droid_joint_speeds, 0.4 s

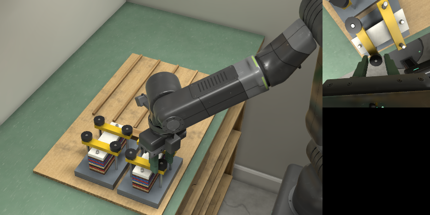R joints -34 24 93 0 63 58, 452 184 126, 0 0 -100, -41 -91 0, 38. Torso joints 412. Base. Camera 153 911 1008, 29 -69 -66, -91 -41 3

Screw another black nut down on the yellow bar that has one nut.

[0.00, -0.01, 0.00, 0.01, 0.00, -2.27, 0.65, 0.000, 0.000, 0.000, 0.000]
